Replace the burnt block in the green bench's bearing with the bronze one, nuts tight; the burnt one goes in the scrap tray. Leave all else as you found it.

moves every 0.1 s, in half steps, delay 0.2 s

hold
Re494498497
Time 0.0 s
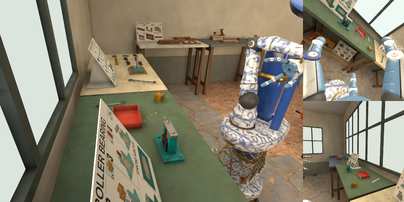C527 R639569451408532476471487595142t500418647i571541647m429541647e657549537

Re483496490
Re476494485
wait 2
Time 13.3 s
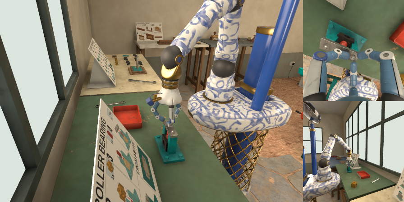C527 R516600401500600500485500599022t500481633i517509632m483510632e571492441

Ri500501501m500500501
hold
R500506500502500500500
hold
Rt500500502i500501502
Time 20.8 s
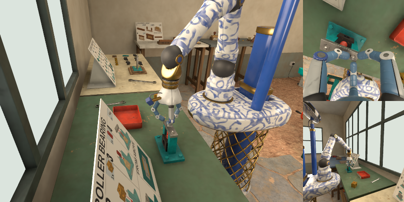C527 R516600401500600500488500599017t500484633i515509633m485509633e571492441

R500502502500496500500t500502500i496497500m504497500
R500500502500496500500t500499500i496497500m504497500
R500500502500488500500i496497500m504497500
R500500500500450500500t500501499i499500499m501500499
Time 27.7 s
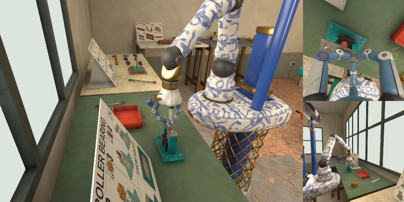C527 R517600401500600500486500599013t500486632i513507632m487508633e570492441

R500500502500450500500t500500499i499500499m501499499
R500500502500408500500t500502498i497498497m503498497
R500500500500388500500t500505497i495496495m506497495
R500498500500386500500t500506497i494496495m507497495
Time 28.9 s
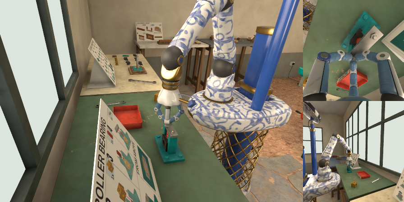C527 R517600401500600500422500437008t500488632i511506632m489506632e563491448

R500498500500386502500
R500498500498386500500
R500498500498386500500
R500498500500384500500
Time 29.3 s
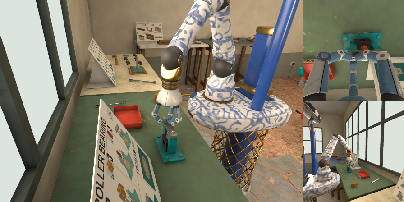C527 R516600401500600500486500401008t500488632i511506632m489506632e560491451

R500498500500384502500
R500498500498384500500
R500498500498386500500
R500498500498386500500
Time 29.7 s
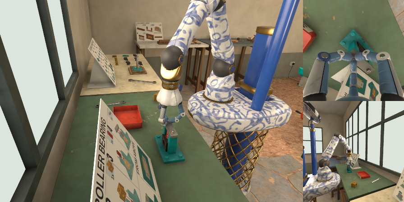C527 R516600401500600500566500425008t500488632i511506632m489506632e557492455

R500498500498386500500
R500498500498386502500
R500498500498386502500
R500498500500394500500i494495495m506497496e486504512
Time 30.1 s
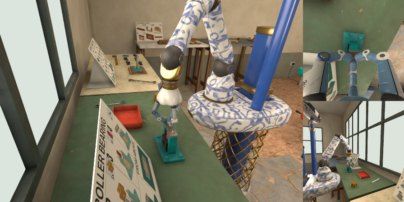C527 R516600401500600500599500513008t500488632i511506632m489506632e553493458

R498498500500434500500
R500498500500476500500
R500498500
hold
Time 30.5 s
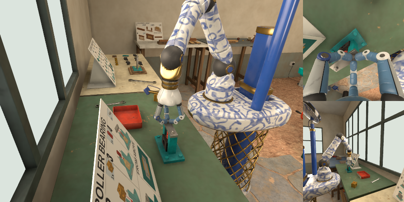C527 R516599401500600500580500560008t500488632i511506632m490506632e551494460

hold
hold
R498498500
hold
hold
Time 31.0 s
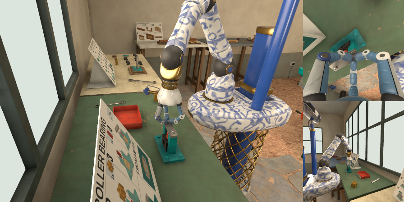C527 R516599401500600500580500560008t500489632i511506632m490506632e551494460

hold
R498500500500502500500t500502499i497498498m503498498
Rt500499500i499500500m501500500
R498498500500504500500i501500500m499500500
R500496500500512500500t500498500i502501500m499501500
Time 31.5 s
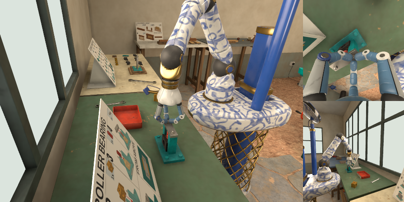C527 R516599401500600500581500559008t500489632i511506632m489507632e551494460

R500496500500550500500t500497500i503501500m498501499
R500498500500592500500t500497500i503502500m498501499
R500500502502612500500t500495500i503502500m496502500
R500500500502614498500t500496501
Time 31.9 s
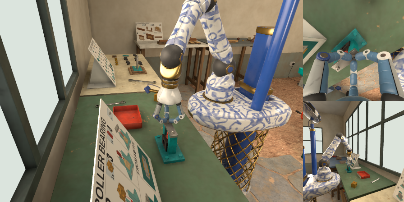C527 R516599401500600500593500536013t500486632i513507632m488508632e553493459

R500500500500616498500t500497501i502502501
R500500500502614500500
R500500502502616500500
R500500500502616500500m499500500
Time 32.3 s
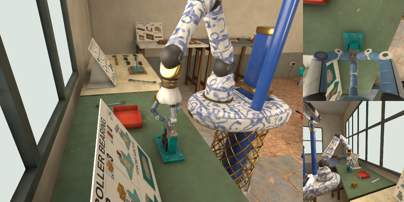C527 R516599401500600500588500452020t500482632i516509632m484510632e557492455

R500500500502616500500
R500500500500614500500
R500500500500614500500
R500500502500614498500
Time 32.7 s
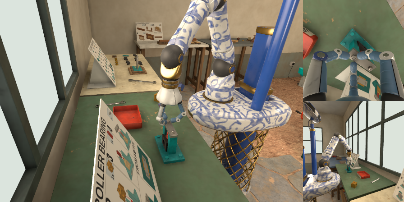C527 R516599401500600500520500402022t500481633i516509633m484510632e560491452

R500500500500616498500
R500498500502614500500
R500498500502616500500
R500500500500616500500
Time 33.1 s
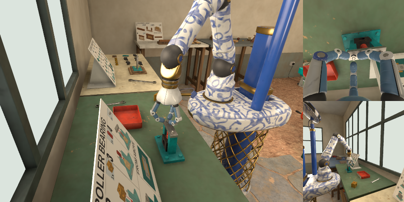C527 R516599401500600500439500421022t500481633i516509633m483510632e563491449

R500500502500616500500
R500500502500616500500
R500500500500614500500
R500500500500614500500
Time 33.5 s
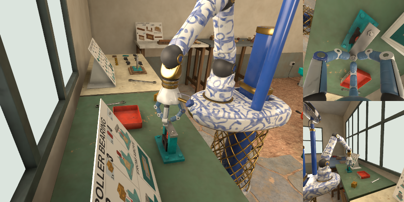C527 R516599401500600500400500497022t500481633i516509633m483510632e566491447

R500500500500614500500
R500500500500614498500
R500500500500614498500
R500500502502608500500
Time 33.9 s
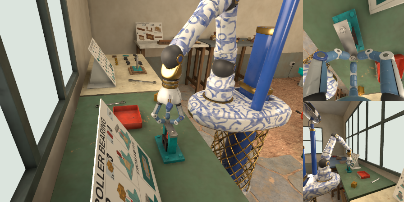C527 R516599401500600500440500580022t500481633i516509633m483510632e568491444

R500500502502566500500
R500498500500524500500
hold
R502500500
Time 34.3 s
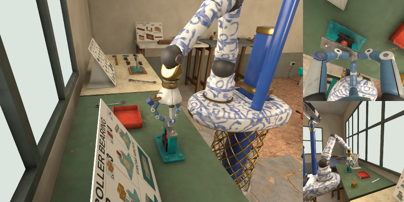C527 R516599401500600500488500599022t500481633i516509633m483510632e570492442

Rt500503500i498498500m502499500
R500502500t500505500i496497500m504498500
R500504500500498500500t500505500i495497500m504498500
R500504500500496500500t500504500i495498500m504498500
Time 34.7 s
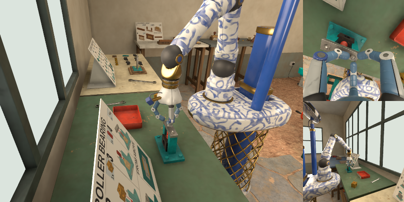C527 R516599401500600500488500599019t500483633i515509633m484509632e570492442

R500500500500496500500t500499500i495498500m504497500
R500498502500496500500i495497500m504497500
R500500502500488500500t500501499i498499498m501499499
R500500500500450500500t500504498i496498496m503498497
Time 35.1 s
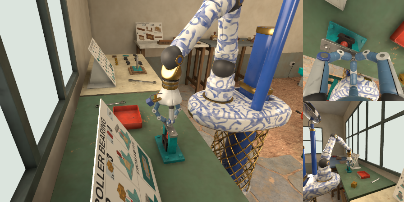C527 R516599401500600500486500599011t500485633i510506634m488507633e570492442

R500500500500408500500t500506497i494497494m506497495
R500500500500388502500t500506497i493496495m507497495
R500498500498386500500
R500498502498386500500
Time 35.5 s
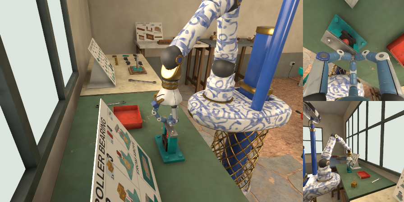C527 R516599401500600500442500581008t500487632i510506632m489506632e568491444

R500498502500386500500
R500498502500386500500
R500500502500384500500
R500500502498386500500
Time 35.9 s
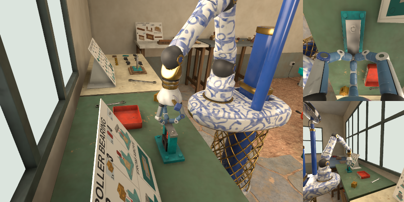C527 R516599401500600500400500509008t500487632i510506633m490506632e565491447

R500500502498386500500
R498498502500386500500
R498498502500384500500
R498500502498386500500e491500509
